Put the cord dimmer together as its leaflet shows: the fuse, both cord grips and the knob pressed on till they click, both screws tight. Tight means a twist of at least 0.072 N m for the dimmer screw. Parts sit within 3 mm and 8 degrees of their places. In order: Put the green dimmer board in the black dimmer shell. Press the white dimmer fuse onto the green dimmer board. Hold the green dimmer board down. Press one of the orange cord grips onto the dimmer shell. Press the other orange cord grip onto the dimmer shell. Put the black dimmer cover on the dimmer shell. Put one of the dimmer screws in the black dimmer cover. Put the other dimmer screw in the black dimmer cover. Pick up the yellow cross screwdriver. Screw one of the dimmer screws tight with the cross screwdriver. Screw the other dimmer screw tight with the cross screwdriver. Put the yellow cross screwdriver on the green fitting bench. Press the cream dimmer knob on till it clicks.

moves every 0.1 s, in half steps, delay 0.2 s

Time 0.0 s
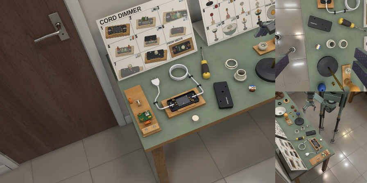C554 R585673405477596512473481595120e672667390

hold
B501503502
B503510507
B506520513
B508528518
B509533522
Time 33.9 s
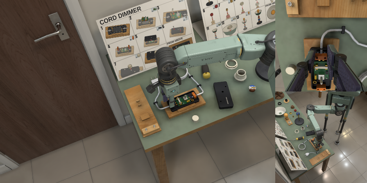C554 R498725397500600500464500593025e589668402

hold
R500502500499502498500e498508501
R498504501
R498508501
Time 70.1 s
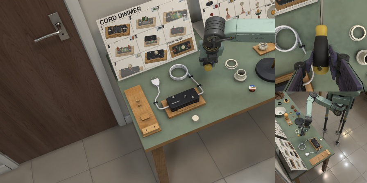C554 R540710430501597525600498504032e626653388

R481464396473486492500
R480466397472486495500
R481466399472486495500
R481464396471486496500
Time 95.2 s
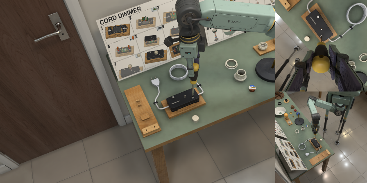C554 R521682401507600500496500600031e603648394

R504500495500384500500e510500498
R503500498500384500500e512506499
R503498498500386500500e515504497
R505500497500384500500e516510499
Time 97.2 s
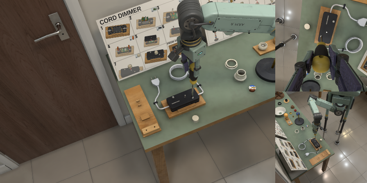C554 R521682401506600502476500597031e604645393

R502514506497618499500e506504501
R503514505497618499500e510508500
R502514503499618498500e512506499
R504514502499618498500e516508499
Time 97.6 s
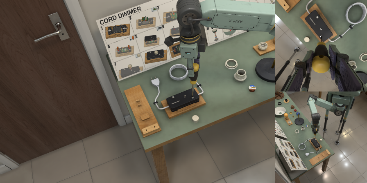C554 R521682402505600497550500587031e605645392

R504514502497618499500e519510499
R506514501497620499500e519510499
R504514499497616499500e522514500
R504514499497616499500e522508497
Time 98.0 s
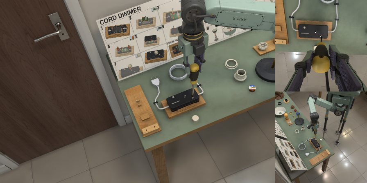C554 R522682403500600494598501518031e609645392

R504514499497620499500e520510498
R503514498499618498500e520502494
R502514496499612498500e517504496
R502514496499598498500e512504496
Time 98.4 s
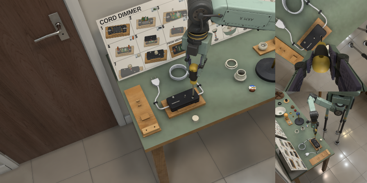C554 R524682402495600496570501429031e613646390

R501514497499578498500e508502497
R500514500499544498500e506502498
R500514500499516498500
hold
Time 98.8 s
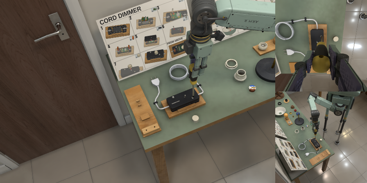C554 R524682401493600499525501403031e614645390

hold
R500504500
R500496500499496498500
R501494502499472498500
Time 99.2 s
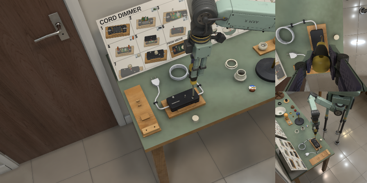C554 R524682401493600499522501402031e614645389

R499496503500444500500
R496500505500414500500
R496500505500394500500e482530520
R495500503498386501500e480518514
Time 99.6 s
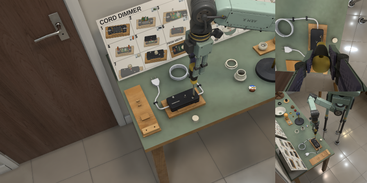C554 R523682402495600496565500424031e612649392

R496500501498384501500e483498504
R496502501500384500500e486488500
R496500501501386502500e484490501
R493498500501386502500e483488500
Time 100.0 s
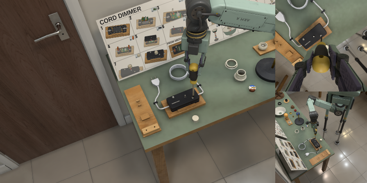C554 R523682403499600493600500490031e608650394

R494500499501384502500e482496503
R496500498500384500500e484492501
R497500495500382500500e483498504
R497500495500386500500e492492498
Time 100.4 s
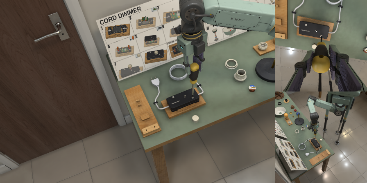C554 R522682402505600495571500570031e604648394

R498500494498386501500e496500501
R499498496498386501500e501494497
R499500496500382500500e503502501
R503500493500384500500e508496497
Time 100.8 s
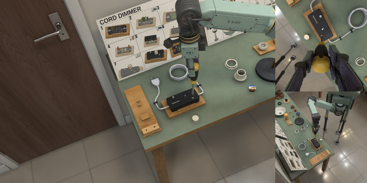C554 R521682401507600500483501599031e603648394

R503500493498384501500e512498496
R505500497498384501500e515496494
R504500499500384500500e516508499
R506498498500384500500e516508499
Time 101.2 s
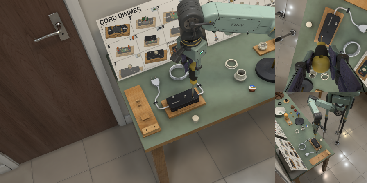C554 R522682400505600504420501561031e605647393

R505500497500388500500e516514501
R504500499500404500500e517502496
R503500501500424500500e510502498
R503506501500458500500
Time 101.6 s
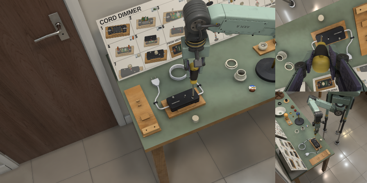C554 R523682400500600507401501484031e609649393

R500512500500490500500
R498510501500526500500
R497510499499554498500
R496510501499580498500
